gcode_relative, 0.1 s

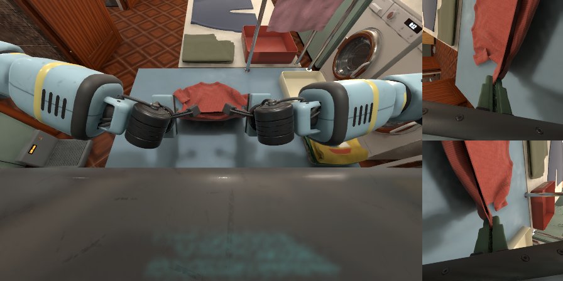R 472 -125 939, 72 0 -69, 69 0 72, 3. L 467 122 940, 72 -1 -69, -69 0 -72, 3. Base. Head 0 63. Camera 164 0 1319, 45 0 -89, 0 -100 0

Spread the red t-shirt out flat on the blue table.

T1 G91 G1 X-8.8 Y0.0 Z-9.9 A0.0 B0.3 C0.0 S0.0
T2 G91 G1 X-9.9 Y-0.1 Z-9.7 A0.0 B0.0 C0.0 S4.8
